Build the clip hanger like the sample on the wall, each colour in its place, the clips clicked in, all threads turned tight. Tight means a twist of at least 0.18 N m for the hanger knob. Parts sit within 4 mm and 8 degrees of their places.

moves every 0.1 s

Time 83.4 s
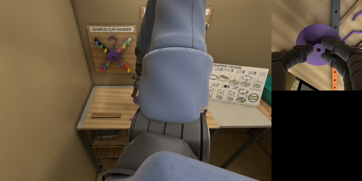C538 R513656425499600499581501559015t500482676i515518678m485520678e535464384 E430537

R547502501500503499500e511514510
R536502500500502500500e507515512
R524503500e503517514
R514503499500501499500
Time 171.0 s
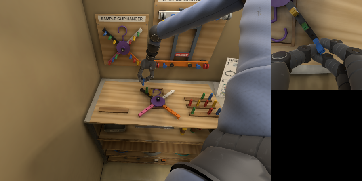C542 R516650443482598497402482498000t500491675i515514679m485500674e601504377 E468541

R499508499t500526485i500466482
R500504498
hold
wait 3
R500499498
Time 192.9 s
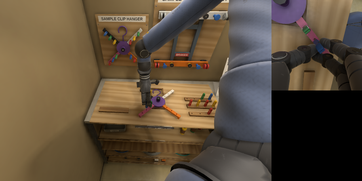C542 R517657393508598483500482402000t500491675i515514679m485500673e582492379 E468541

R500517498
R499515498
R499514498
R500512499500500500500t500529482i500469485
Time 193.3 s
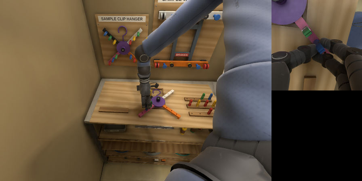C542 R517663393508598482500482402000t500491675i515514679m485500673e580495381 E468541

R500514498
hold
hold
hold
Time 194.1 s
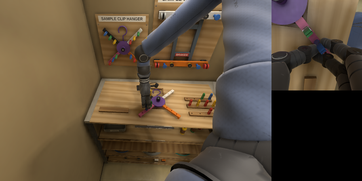C542 R517663393509598482500482402000t500492674i515515679m485500674e580495381 E468541

hold
R500496497
hold
hold
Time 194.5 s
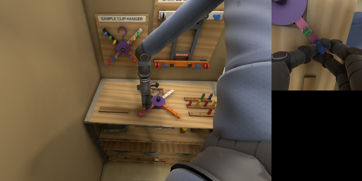C542 R517662393508598482500482402000t500492674i515515680m485500673e581494380 E468541

hold
R499502498t500522488i500476489m500490494
R499504498t500508496i500491497m500496498
R499503498t500499500i500501500m500501500
Rt500498500i500502500m500502500
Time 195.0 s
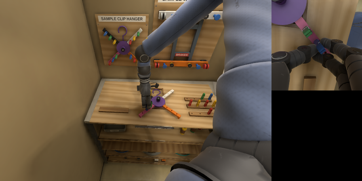C542 R517663393508598482501482402000t500491675i515516680m485501674e581495381 E468541

Rt500497500i500503500m500503500
R499500497t500496500i500504500m500504500
R499495497t500486502i500508499m500516503
R500489497t500484502i500506499m500517504
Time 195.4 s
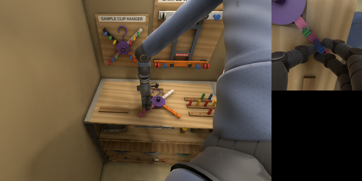C542 R517662392508598482500482402007t500484675i515521680m485507674e581494381 E468541

R501481498t500489501i500503498m500515503
R502475498t500497501i500500499m500508502
R508472500501502500500t500501500m500504501
R517472501501505500500t500503500i500497500m500500501
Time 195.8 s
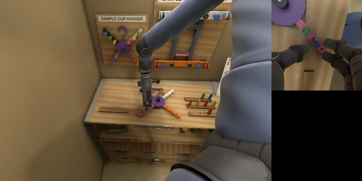C542 R519652392508598483499483401025t500475677i515524678m485521678e586489376 E468541

R530477503501508500500t500504499i500496499m500497500
R540483504502510501500t500502500i500498500m500499500
R549491505503512501500t500505499i500496499m500496499
R554497506503514500500t500500501i500500501m500501500
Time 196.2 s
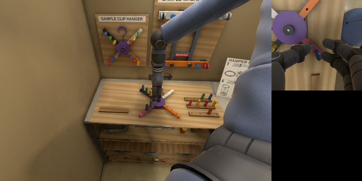C542 R535645395503599485485486402019t500478676i515520678m485520678e609488365 E468541

R554500507503514500500i500501500
R550500507504513500500
R549499506504513499500t500499500e538518479
R547499505503513499500e517496482
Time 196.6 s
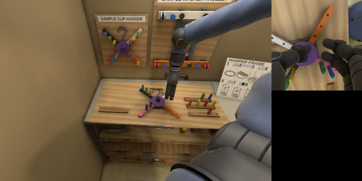C542 R557645398499599489466490407020t500478677i515521678m485521678e631495351 E468541

R548499506503513499500e501478484
R551498506504513498500e506485483
R553500506504513498500e517501482
R551505506504513499500e519511487
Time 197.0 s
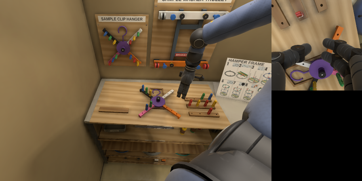C542 R579645401498600494448494415021t500477677i515521678m485521678e638487339 E468541

R544509505503511499500e516515494
R531511503503508499500e516524500
R521512502502506498500e513527506
R511510500
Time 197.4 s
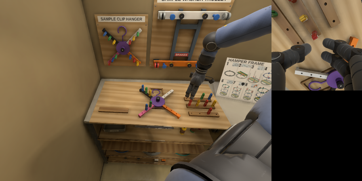C542 R593649403498600498437497422021t500477677i515521678m485521678e644491333 E468541

R504508499501501499500
R500505499
hold
R499499498500500500500
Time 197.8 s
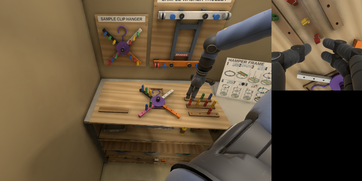C542 R595653403499600499436499423021t500477677i515521678m485521678e645492333 E468541

hold
R499500499
R499505499
R498511499500500499500
R498519498
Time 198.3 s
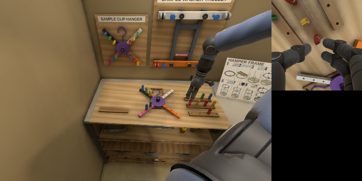C542 R595655404500600498436498423021t500477677i515521678m485521678e645494335 E468541

R499524498500501499500t500504500i500497500m500496500
R500521499t500505500i500496500
R500515499500500500500t500505500i500496500m500495500
R499506498t500505500i500496500m500495500
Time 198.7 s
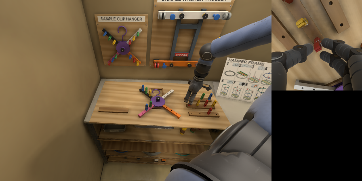C542 R595664403500600498435498424013t500482677i515518678m485517678e646502339 E468541

Rt500505500i500496500m500495500
Rt500505500i500496500m500495500
Rt500505500i500496500m500495500
R500495499t500500499i500501500m500495500
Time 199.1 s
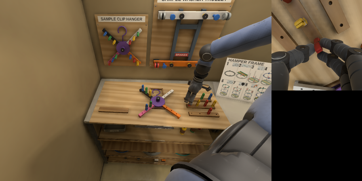C542 R595664403500600498435498424004t500487677i515515678m485511678e646502339 E468541

R500490499t500502499i500499499m500499500
R499482499t500513494i500489496m500492496
R498474498t500525487i500479491m500484491
R496466498500499500500t500531482i500472487m500478488e493488500
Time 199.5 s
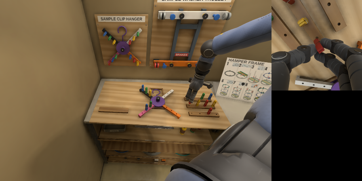C542 R594657403500600498435499424000t500491675i515516678m485503675e645497336 E468541

R492464497499498500500t500528483i500471486
R484467496499496500500t500527484m500485492
R475474494499494500500
R465482492498491500500
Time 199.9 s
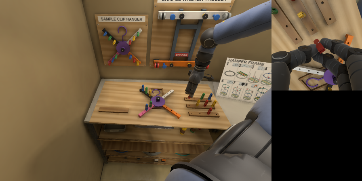C542 R588643402500600497440498420000t500492675i515516678m485501674e642487333 E468541

R456490489497489500500i500470486
R448496488497488501500e476509536
R445499487497487501500
R443499487497487500500
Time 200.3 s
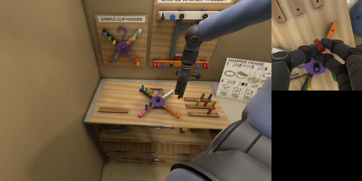C542 R567641398501600493455495411000t500492675i515516678m485501674e633487343 E468541

R443499486496487500500
R442500486496487501500
R442500487497486501500
R443500487497486501500e445496534
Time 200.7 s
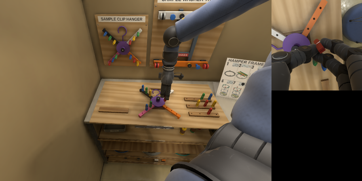C542 R543641393504599489474490404000t500492675i515516678m485501674e613483358 E468541

R443500487497487501500
R445501487497488500500t500526485i500470485
R448504487497488500500e459518531
R456509490497490501500e468526530
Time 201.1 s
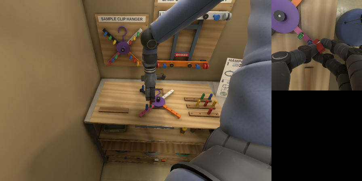C542 R523641389507599486490487401000t500492675i515516678m485501674e590481370 E468541

R466515492498492501500e476529527
R476517494499494501500e484532524
R485517495499497500500e490529520
R493513497
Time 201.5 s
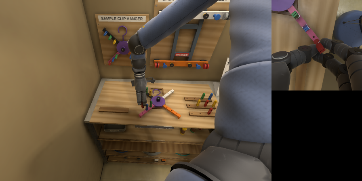C542 R510648386509598484501483401000t500492675i515516678m485501674e582489378 E468541

R498510498
R499506498
hold
hold
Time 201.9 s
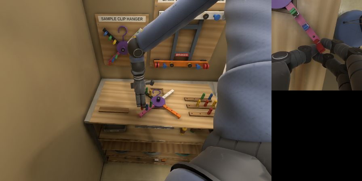C542 R509652386509598483501483401000t500492675i515516678m485501674e580491379 E468541

Rt500525485i500469484
hold
R501503499501499501500
R502508499501498501500
R503514499500498500500
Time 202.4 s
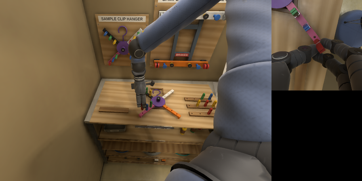C542 R509653386508598484503484401000t500492675i515516678m485501674e581492380 E468541

R502518499500498500500
R501519499
R500517499
R499515498
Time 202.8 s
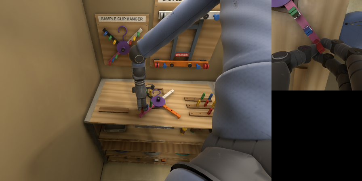C542 R510661386509598484505484401000t500492675i515516678m485501674e579497383 E468541

R499514498
R500512498t500524487
R500513498t500527484i500472488
R500512498
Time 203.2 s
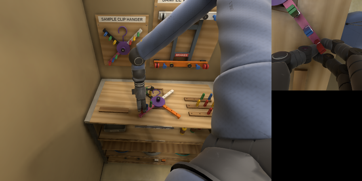C542 R510663387509598484505484401000t500493674i515516677m485501674e577498385 E468541

R500512498
hold
hold
R500506497
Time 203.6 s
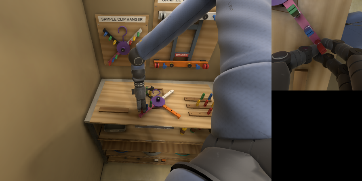C542 R510664387509598484505484401000t500494673i515517677m485501674e576499385 E468541

R500501497
R500498497
R500494497
R500494497
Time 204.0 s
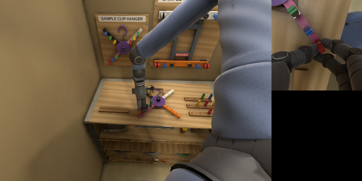C542 R510662386509598484505484401000t500493674i515517678m485501674e578497383 E468541

hold
hold
hold
R499502498t500521488i500478491m500489494
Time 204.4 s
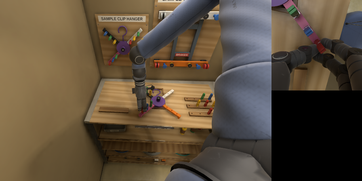C542 R510662386508598484505484401000t500493674i515516678m485501674e579497383 E468541

R499504498t500507496i500492497m500496498
R499504498t500499500i500501500m500501500
Rt500498500i500502500m500502500
Rt500497500i500503500m500503500
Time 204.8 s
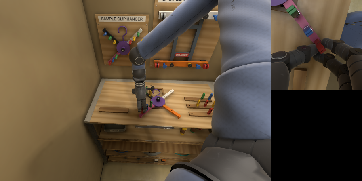C542 R510663386508598484505484401000t500491674i515519679m485503674e578498383 E468541

R499500497t500496500i500504500m500504500
R500496497t500488501i500509499m500515502
R500490497t500487502i500507499m500516503
R500482498i500502500m500514503
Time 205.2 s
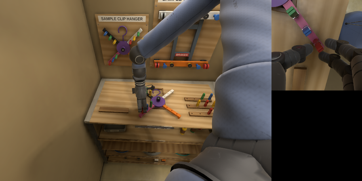C542 R510660385508598484505484401020t500479676i515526678m485517676e579496382 E468541

R501475499i500498500
R508472500501502500500i500497500m500504501
R516472501501504500500t500501501i500496500m500500501
R527477503501506501500t500502499i500498499m500499500e541503486
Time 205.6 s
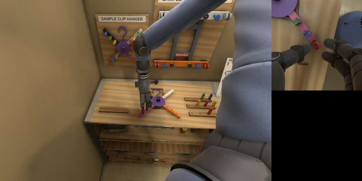C542 R514650386508599485502485401023t500477676i515523678m485522678e588490376 E468541

R536483505501508501500t500508497i500495498m500494498e549510485
R546490507501510500500t500500501i500499500m500500501e554516483
R552496508502511500500t500498501m500501501e556520480
R554499507503512500500
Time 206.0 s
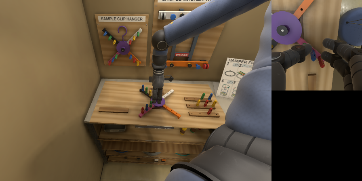C542 R535645390503599487486488402020t500478676i515521678m485520678e612494366 E468541

R554500507503512500500
R548500506502510499500
R542500506502509499500
R539499506502509499500
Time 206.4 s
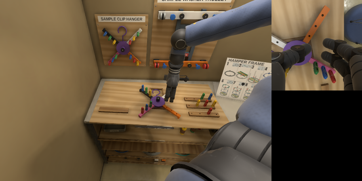C542 R555645393500599490471490405021t500478676i515521678m485521678e635503353 E468541

R538499505502508499500e523513483
R538499505502508498500e509489485
R539499506502508498500e494468488
R545498507503510499500e488459486
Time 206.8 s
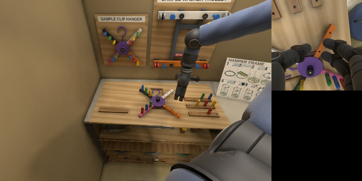C542 R569645396499600492461492408021t500478676i515521678m485521678e641499342 E468541

R553498508503512499500e498474483
R558499509503512499500e510493482
R557501508503512500500e513504485
R549505507503511499500
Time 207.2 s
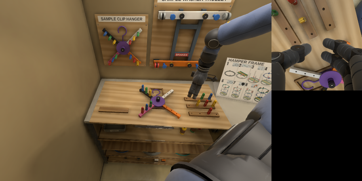C542 R593645400498600496445496417021t500478676i515521678m485521678e644487330 E468541

R541509505503509499500
R529511504502506499500
R520511502501505499500
R511510501
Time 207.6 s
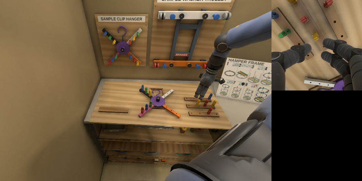C542 R608650402499600498436498423021t500478676i515521678m485521678e647488326 E468541

R504509499
R500505499
hold
hold
hold
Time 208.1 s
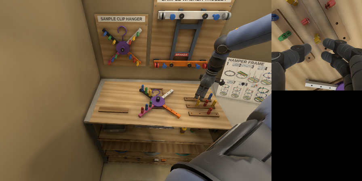C542 R609652403499600498436498423021t500478676i515521678m485521678e648490327 E468541

R500505498500502499500
R500512498500504499500
R499520499
R499524499500502500500t500503500i500496500m500496500
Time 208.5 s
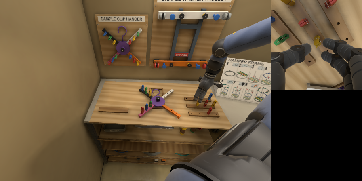C542 R609657403500600498433499426021t500478676i515521678m485521678e649494330 E468541

R499521498t500504500m500495500
R499514498t500504500i500496500m500495500
R499507498t500504500i500496500m500495500
Rt500504500i500496500m500495500
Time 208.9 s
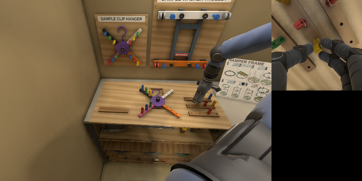C542 R608664402500600498432498427010t500483676i515516678m485514678e650500332 E468541

Rt500504500i500495500m500495500
R500498498t500504500i500495500m500495500
R500494499t500499500i500499500m500495500
R499489499t500506498i500495498m500496498
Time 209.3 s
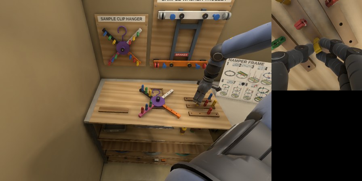C542 R608663402500600498432498427004t500484677i515514678m485509678e650499332 E468541

R496482497500502500500t500518491i500486493m500488493
R492477495500505500500t500529484i500477489m500480489
R483476491498509500500t500529483i500474487m500481490e498503506
R473478486497514501500t500526485i500472486e498507509
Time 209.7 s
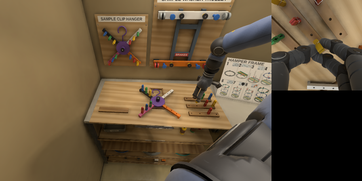C542 R603654400499600497425497434000t500491674i515514678m485499673e649494329 E468541

R462485482496520502500i500471486
R454492478495525503500
R450497475494527504500
R451500475495527505500
